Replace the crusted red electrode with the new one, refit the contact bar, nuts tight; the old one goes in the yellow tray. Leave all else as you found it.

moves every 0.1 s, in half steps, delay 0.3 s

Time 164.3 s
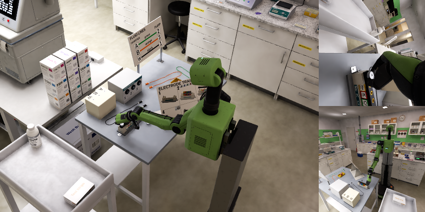C542 R453904642499587549400500498012t516529623i516569624m506543573r490540565e540846588

Rt500504500i500497500m500500501r500499500
Ri500504501r500500501
Rt500500501i500498500m500501502
Rt500508498i501489498m500500498r500501498
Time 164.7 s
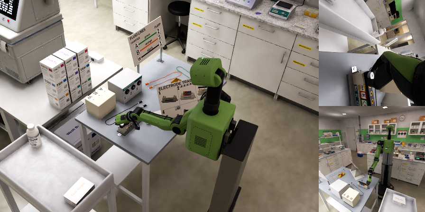C542 R453904642499587550400500497008t516532623i516567625m506543572r490540564e540846587

Rt501514495i502482495m500500497r500500497
Rt501513496m500500497r500500497
Rt501513496i502484496m500500497r500500497
R501498498497502501500m500500497r500500497
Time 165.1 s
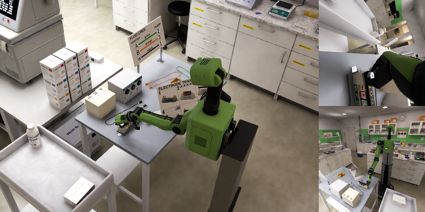C542 R453904642499587550400500497008t516532623i516567625m506543573r490541564e541846587

R499498502487514501500m500500497
R500498504473528501500i502484495m500500497r500500497
R499496506465540505500
R499498508462548507500t502513496m500500497r500501497
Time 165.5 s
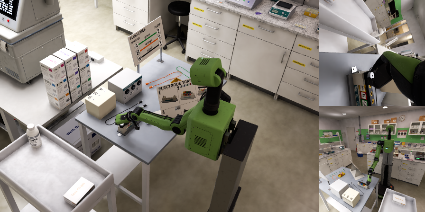C542 R453904642500588548400500499007t515533623i515566625m506543569r490541561e540846587

R502496510460558513500
R504496511458564517500
R507498509460566522500t504514496i502486496m500501498r500501499
R509498508464566528500
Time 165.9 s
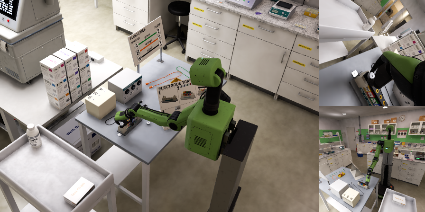C542 R453904642507597521405500531007t514532623i515565625m506543565r490541557e536842591

R512500507469560530500
R512502507474552530500
R511502505478544530500t506514496m500501499r500501500
R512502503484536528500
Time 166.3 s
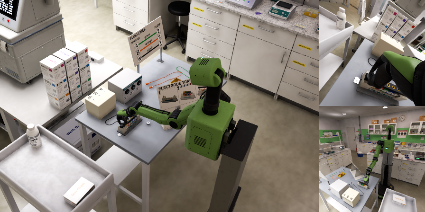C542 R453904643491599492431500572007t512533623i516565625m506544563r490542556e537841593

R509502504490522518500t508514496
hold
hold
R506500502t506511497i500489497
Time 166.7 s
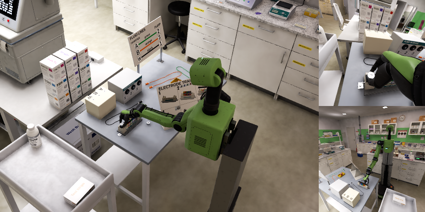C542 R453904643467593484455500589008t512533623i516566625m506545562r490543556e543845592

R506498502t502504499i500496499
Rt500499500i500501500
R506498502t500498500i500502500
R504488502t500497500i500503500
R502474501502500501500t500496500i500503500
R504454500504498500500t502488501i500509500m500499505r500498504
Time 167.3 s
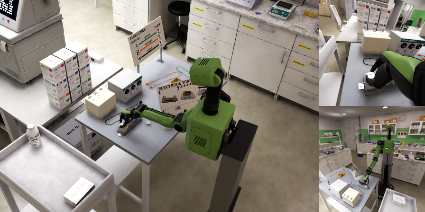C542 R453904643466593483457500590009t512532624i516567625m506545562r490543556e544846592

R514444504508496497500i499506500m500498507r500499505
R546448520522488494500t502491501m500499508r500499505
R579464534533480488500m500500506r500499505
R600488541532482481500t501498500m500500505r500499505
